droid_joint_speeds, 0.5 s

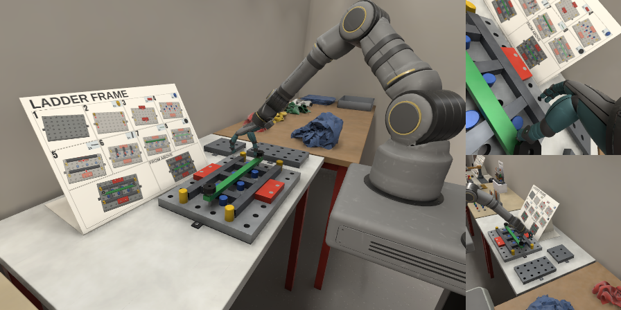R joints 41 40 18 101 44 17 -83, 531 -148 63, -1 0 -100, 97 23 -1, 70, tips 21 -5 104, 20 77 106, 6 77 105. Torso joints 590. Base. Camera 141 613 388, 46 -81 -37, -86 -51 3

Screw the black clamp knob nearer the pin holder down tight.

[0.28, -0.09, 0.14, 0.21, 0.07, -0.01, -0.24, 0.24, -0.012, 0.005, -0.001, 0.000, 0.000, 0.000, 0.000, 0.000, 0.000, -0.001, 0.000, 0.000, 0.000]
